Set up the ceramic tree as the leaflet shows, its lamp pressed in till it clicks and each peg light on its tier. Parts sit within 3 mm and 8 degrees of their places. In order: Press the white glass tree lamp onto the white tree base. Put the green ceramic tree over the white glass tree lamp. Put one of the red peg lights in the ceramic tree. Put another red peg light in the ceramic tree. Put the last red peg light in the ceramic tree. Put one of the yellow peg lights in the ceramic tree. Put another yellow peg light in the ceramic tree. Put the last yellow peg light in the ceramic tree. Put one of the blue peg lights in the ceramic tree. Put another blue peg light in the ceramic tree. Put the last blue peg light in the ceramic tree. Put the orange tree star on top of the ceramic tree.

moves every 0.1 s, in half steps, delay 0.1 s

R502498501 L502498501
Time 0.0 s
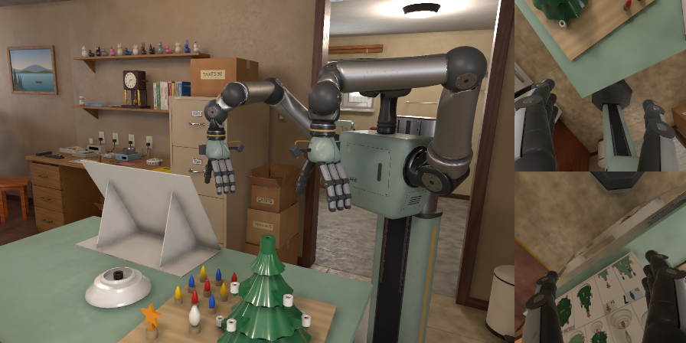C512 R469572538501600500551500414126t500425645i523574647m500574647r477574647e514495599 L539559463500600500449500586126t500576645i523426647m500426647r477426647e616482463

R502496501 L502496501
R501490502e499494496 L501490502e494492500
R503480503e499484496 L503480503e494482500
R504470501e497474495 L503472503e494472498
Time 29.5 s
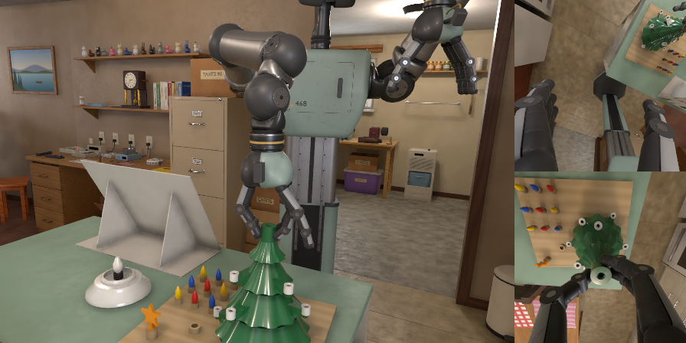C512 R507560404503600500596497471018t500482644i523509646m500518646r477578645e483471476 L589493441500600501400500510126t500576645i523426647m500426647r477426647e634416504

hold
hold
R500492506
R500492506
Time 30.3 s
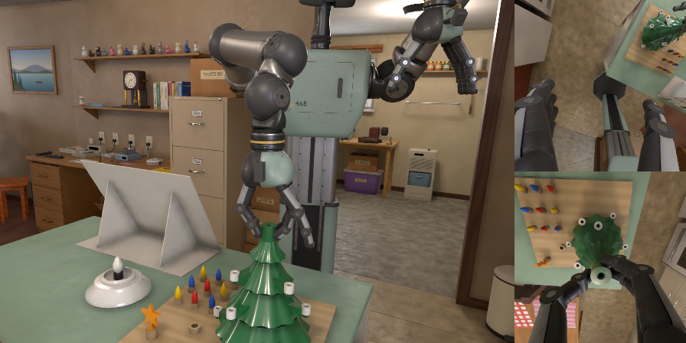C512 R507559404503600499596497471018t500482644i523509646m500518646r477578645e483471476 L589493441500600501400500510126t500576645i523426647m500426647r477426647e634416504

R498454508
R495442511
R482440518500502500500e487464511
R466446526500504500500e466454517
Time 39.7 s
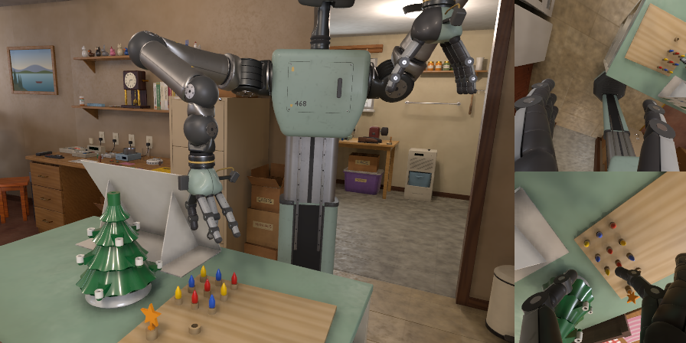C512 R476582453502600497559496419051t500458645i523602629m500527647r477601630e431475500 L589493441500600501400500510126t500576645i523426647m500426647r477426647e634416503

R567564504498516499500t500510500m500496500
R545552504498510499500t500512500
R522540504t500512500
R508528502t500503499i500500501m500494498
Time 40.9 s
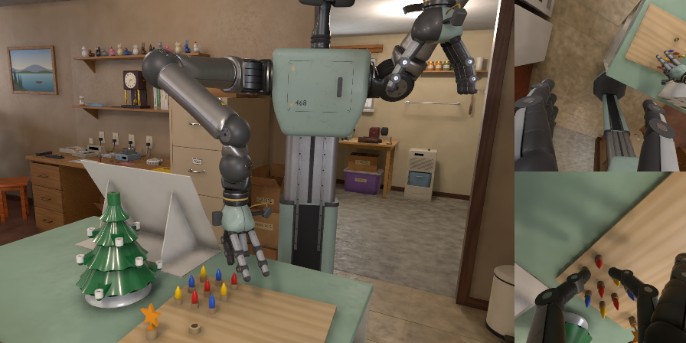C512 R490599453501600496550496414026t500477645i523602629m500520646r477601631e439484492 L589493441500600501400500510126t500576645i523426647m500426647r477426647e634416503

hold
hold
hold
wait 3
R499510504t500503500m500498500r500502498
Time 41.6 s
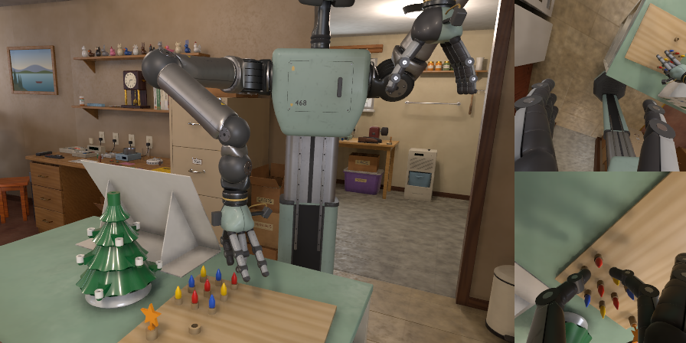C512 R489599453501600496550496414027t500477645i523602629m500521646r477601631e439484492 L589493441500600501400500510126t500576645i523426647m500426647r477426647e634416503

R498520506i500499501m500495499r500501499
R501530504501500498500t500501500i500500499m500499500r500502498
R501534502t500503500i500500499m500498500
R499532504t500504500i500501499m500496500e510516493
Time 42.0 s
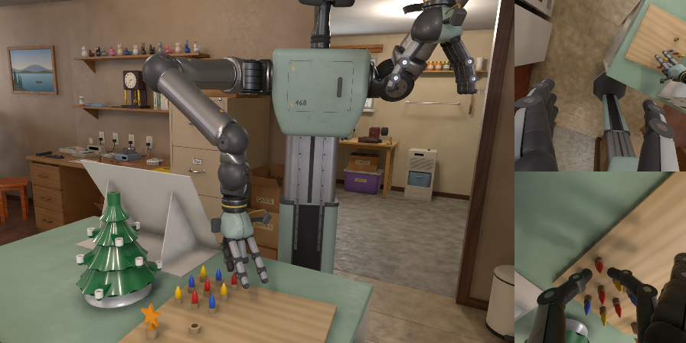C512 R489604454502600497550496414022t500479645i523601630m500518646r477600632e439487492 L589493441500600501400500510126t500576645i523426647m500426647r477426647e634416503

R499522502t500504500m500496500
R501508502t500504500m500496500
Rt500504500m500496500
Rt500504500m500496500
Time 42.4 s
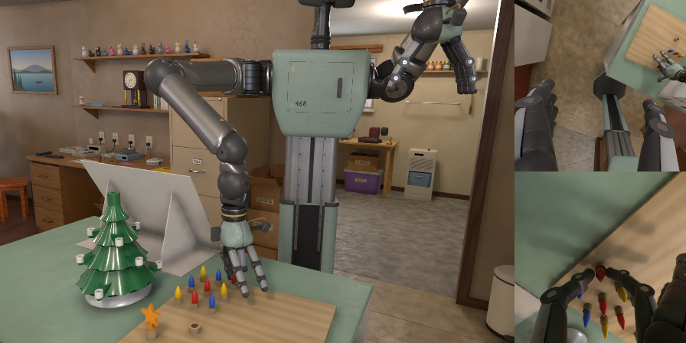C512 R489608454502600497550496414014t500483645i523603629m500515646r477600632e440489491 L589493441500600501400500510126t500576645i523426647m500426647r477426647e634416503

Rt500504500m500499500
R499498502t500502499i500499501m500496498
R499488502t500504498i500496504m500491496r500500499
R499476502t500507497i500494505m500486494r500497503
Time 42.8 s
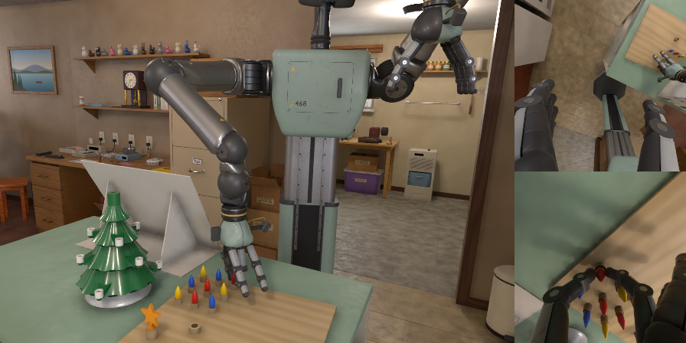C512 R489608454502600497550496414011t500485645i523602629m500514646r477600632e440489491 L589493441500600501400500510126t500576645i523426647m500426647r477426647e634416503

R501468502i500494505m500488495r500494505
R499462504t500508497i500494505r500494504
R486452504i500494505r500494504
R469448508i500493505r500495503
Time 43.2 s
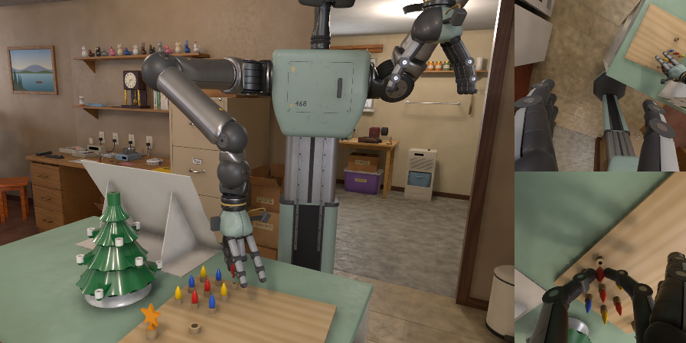C512 R489601454502600497550496414009t500485645i523596635m500512646r477592637e438486492 L589493441500600501400500510126t500576645i523426647m500426647r477426647e634416503

R434458513500502500500i500494504r500493504e458470538
R405470521500504500500e437488561
R387476524502504501500i500496503r500493504e429504575
R376478525502504501500i500495503r500494503e433500581
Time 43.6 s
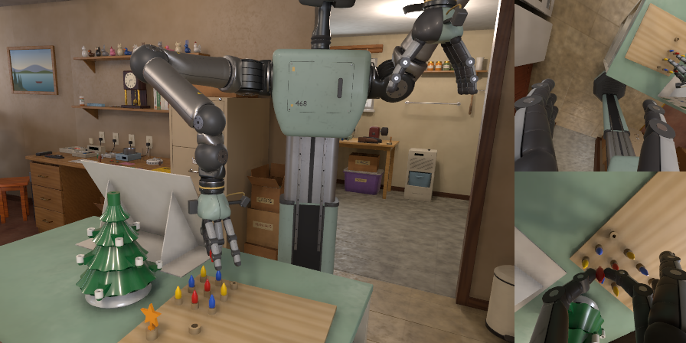C512 R469592457502600497548496413009t500485644i523589640m500512646r477585642e424481506 L589493441500600501400500510126t500576645i523426647m500426647r477426647e634416503

R377478523500504500500i500497502e445492578
R392480521i500500499r500496502
R416492518501502502500i500499500r500496501
R444506513501502502500e484518529
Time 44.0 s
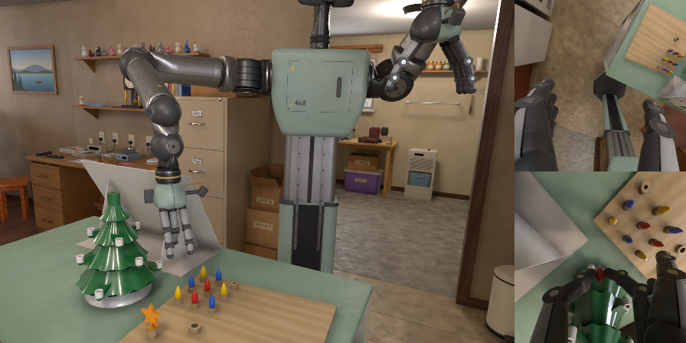C512 R447588461502600497547496412009t500485644i523586642m500512646r477580644e415480520 L588493442500600501400500510126t500576645i523426647m500426647r477426647e634416503

R471518506i500495502
R489524503
R500514500i500495502
Ri500496502
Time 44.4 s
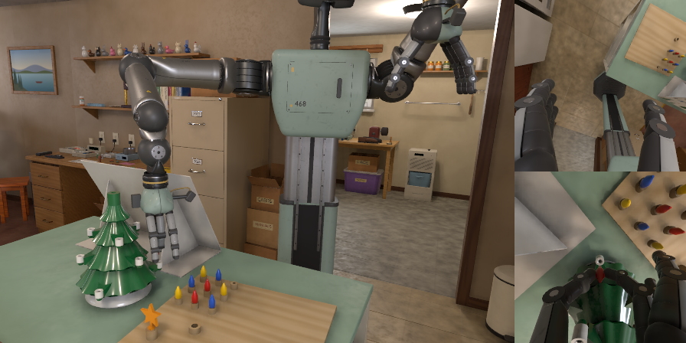C512 R441592462502600497546497411009t500485644i523581644m500512646r477577645e413484524 L589493441500600501400500510126t500576645i523426647m500426647r477426647e634416503

hold
hold
hold
hold
R504498501
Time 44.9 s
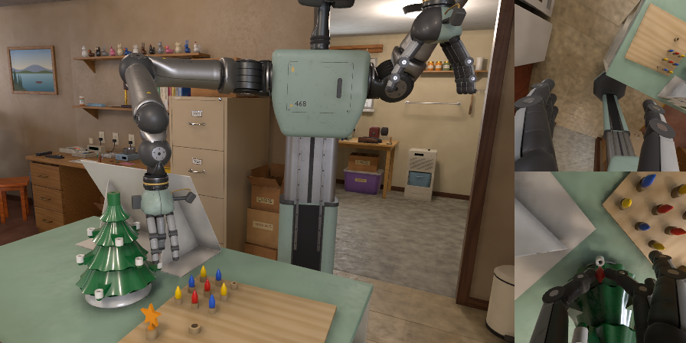C512 R441593462502600497546497411009t500485644i523578645m500512646r477577645e413484523 L589493441500600501400500510126t500576645i523426647m500426647r477426647e634416503

hold
hold
hold
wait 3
R504506501502500501500
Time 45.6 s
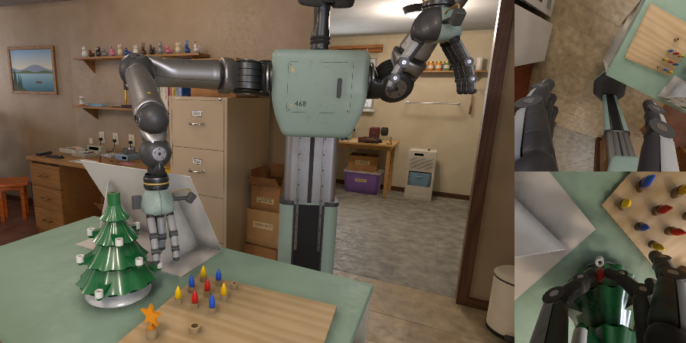C512 R441593462502600497546497411009t500485644i523577645m500512646r477577645e413484523 L589493441500600501400500510126t500576645i523426647m500426647r477426647e634416503

R504516501504500501500
R502520501
R501520502502500501500t500506498m500492497
R501518502t500502499m500497499
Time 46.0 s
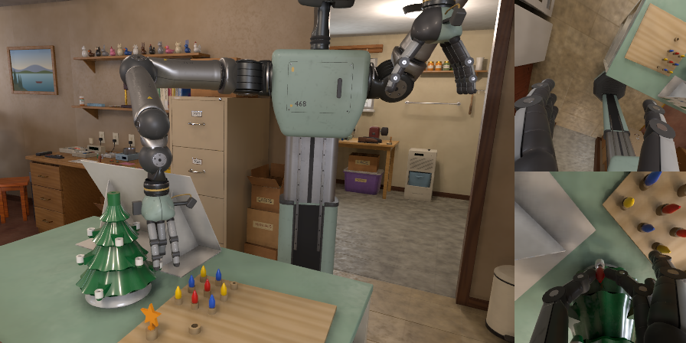C512 R442597462501600499546499411009t500485644i523577645m500512646r477577645e414485521 L589493441500600501400500510126t500576645i523426647m500426647r477426647e634416503

R502514501t500499500m500501500
hold
Rt500499500
Rt500499500m500501500
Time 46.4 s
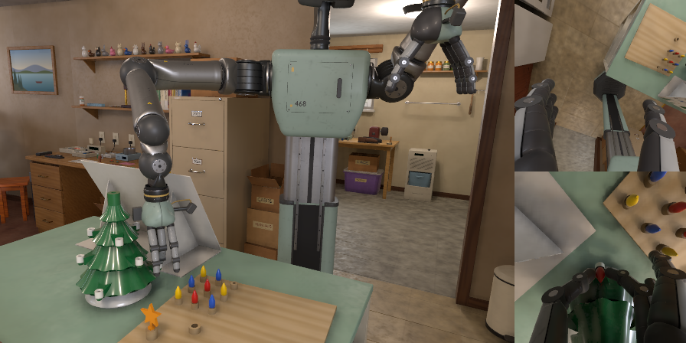C512 R442599462501600500546499411012t500484645i523577645m500514646r477577645e415487520 L589493441500600501400500510126t500576645i523426647m500426647r477426647e634416503

R503498503t500496500i500505498m500503500r500505498
Rt500493500i500511494m500507500r500511495
R501498502i500514492r500513493
Ri500514492r500516490
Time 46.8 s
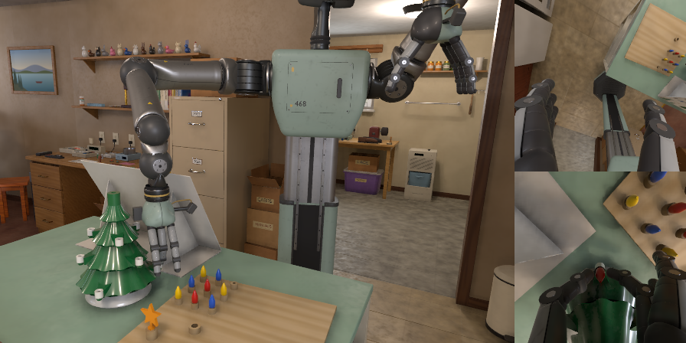C512 R442599462501600499546499411021t500480645i523584642m500518646r477584642e415487520 L589493441500600501400500510126t500576645i523426647m500426647r477426647e634416503

Ri500514490r500514490
R507490504i500510492r500511492
R514482508i500507494
R524472511500496500500r500504497
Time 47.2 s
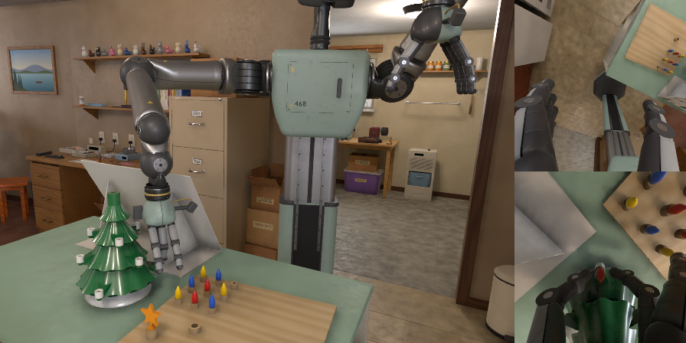C512 R442598462501600499546499411026t500477645i523599632m500521646r477600631e415486520 L589493441500600501400500510126t500576645i523426647m500426647r477426647e634416503

R535466510500490500500
R540474497500474500500
R543488481500456500500e521490462
R552496469500436500500e532488447
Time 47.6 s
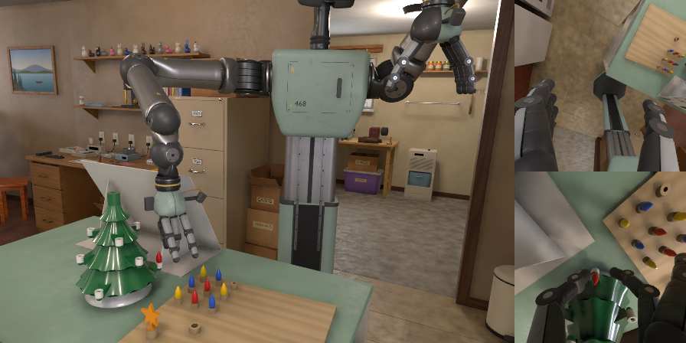C512 R451593462502600499563499422027t500477645i523602630m500521646r477603629e416484517 L589493442500600501400500510126t500576645i523426647m500426647r477426647e634416503

R561498459498420499500e545488436
R567500454498412499500
R567498454498410499500
R561498461498420499500
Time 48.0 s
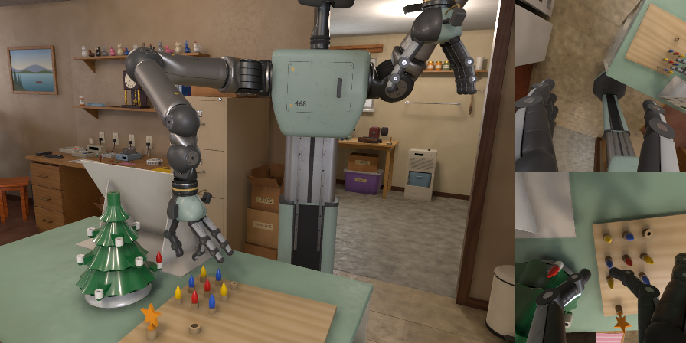C512 R463593453503600500594498467027t500477645i523602630m500521646r477603629e423482507 L589493441500600501400500510126t500576645i523426647m500426647r477426647e634416503

R555498466498428499500
R541508474500446500500e545498457
R528516481500462500500e536504467
R515522490498480499500e520510481
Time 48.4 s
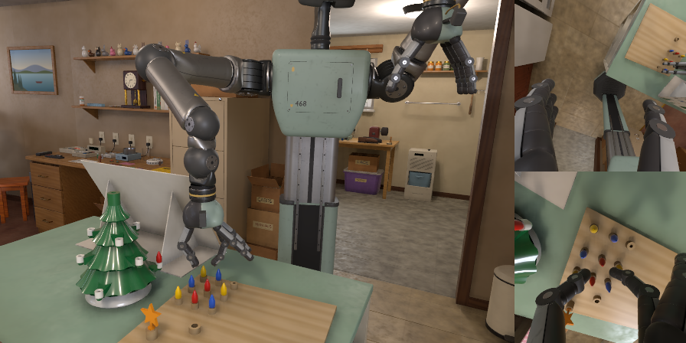C512 R473595446503600501599497515027t500477645i523602630m500521646r477603629e433481497 L589493441500600501400500510126t500576645i523426647m500426647r477426647e634416503

R504524499498492499500e513512489
R499516502e510510493
hold
hold
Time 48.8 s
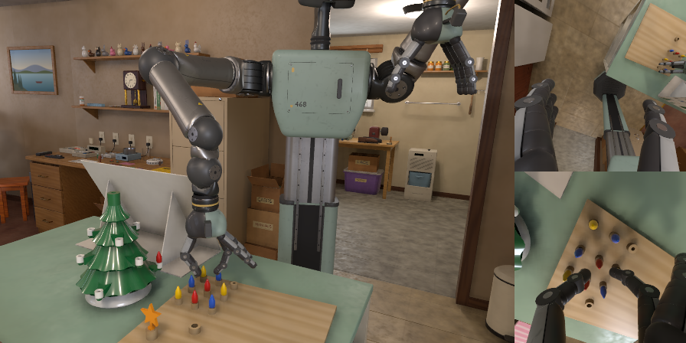C512 R474599445503600501597497522027t500477645i523602630m500521646r477603629e436483494 L589493441500600501400500510126t500576645i523426647m500426647r477426647e634416503

hold
R501498502
hold
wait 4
R499508502t500502500m500498500
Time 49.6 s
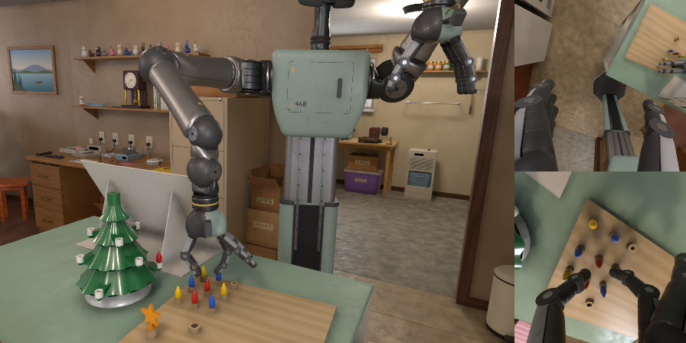C512 R474599445503600500598497522027t500477645i523602630m500521646r477603629e436482494 L589493441500600501400500510126t500576645i523426647m500426647r477426647e634416503

R499520502m500497500
R499530502t500505499i500497503m500492498r500497502
R499534502t500502500i500501500m500499500r500499500
R501530502500500500500t500504500m500497501r500501499
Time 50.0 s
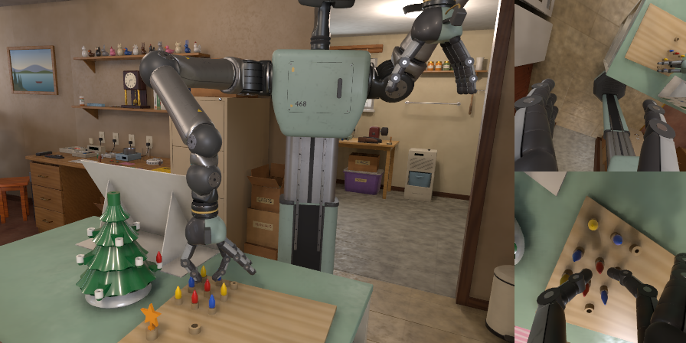C512 R474604445503600501598497522019t500479644i523601630m500517645r477601631e437485493 L589493441500600501400500510126t500576645i523426647m500426647r477426647e634416503

R499520502t500504500m500498501
R501508502m500496500
Rt500504500m500495500
Rt500504500m500496500
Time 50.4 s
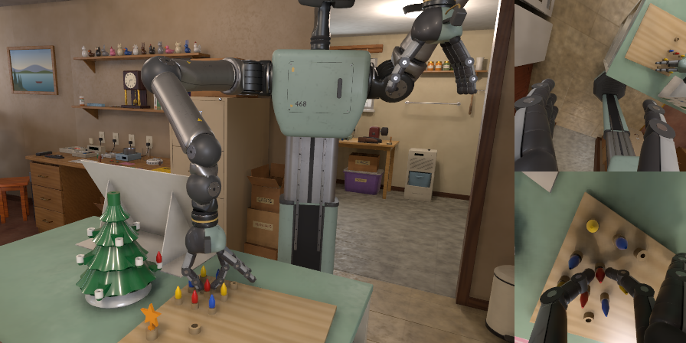C512 R474608445503600501598497522012t500483644i523601630m500514646r477603629e438488493 L589493441500600501400500510126t500576645i523426647m500426647r477426647e634416503

Rt500501500m500495500
R499496502t500501499i500501499m500496498r500499501
R499488502t500505498i500498502m500491496r500494505
R501478502i500494505
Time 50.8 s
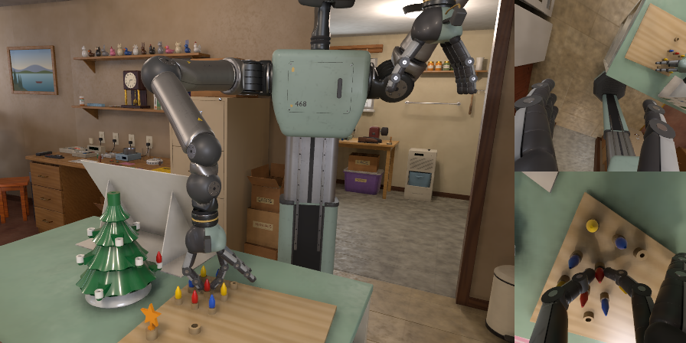C512 R474608445503600501598497522011t500484645i523601631m500512647r477603629e438488493 L589493441500600501400500510126t500576645i523426647m500426647r477426647e634416503

R501470502t500507498i500492506m500491497r500494505
R499464504i500492506r500494505
R493450504500498500500i500493505r500494505
R483436510500494500500i500493504m500490496r500493505
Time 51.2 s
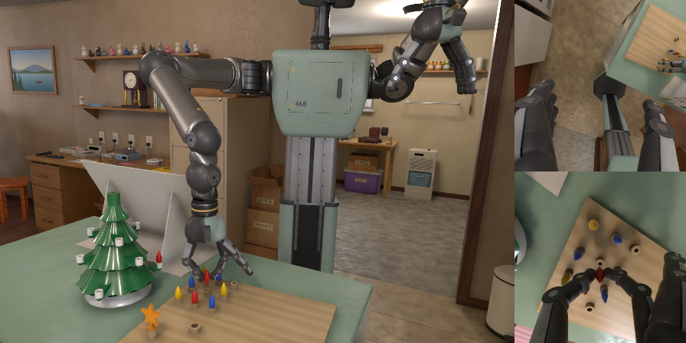C512 R474601445503600500598497522009t500485645i523593637m500512646r477595635e436485494 L589493441500600501400500510126t500576645i523426647m500426647r477426647e634416503

R460424516500488500500i500494504r500493504
R437418524502482501500i500495503r500496503e453464549
R423416528502478501500t500507497i500495503m500488495r500495503
R417412530500476500500t500508497i500497502r500495503
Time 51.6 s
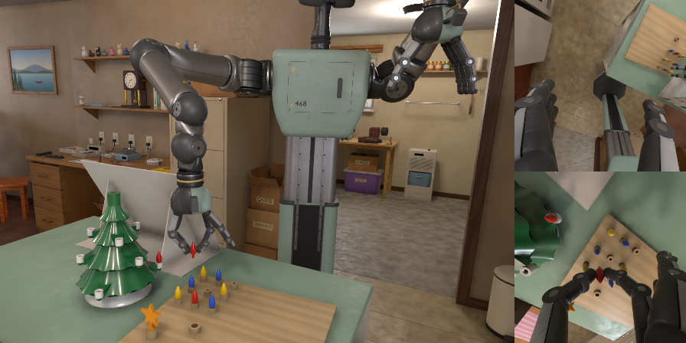C512 R463584449503600501595497532009t500485645i523586642m500512646r477589640e428477502 L589493441500600501400500510126t500576645i523426647m500426647r477426647e634416503

R418416531502476501500i500498501m500487495r500498501
R417416529502476501500r500498501
R419414529502476501500r500498501
R418414531501476502500e481462551
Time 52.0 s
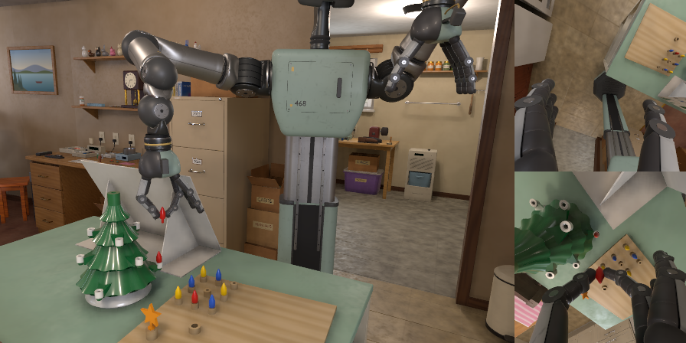C512 R442563455504600501586496551009t500485644i523583643m500512646r477584643e416468521 L589493441500600501400500510126t500576645i523426647m500426647r477426647e634416503

R415424530501474502500i500498501r500498501e487462546
R411438527500474500500
R414474524502474501500
R415510520501472502500
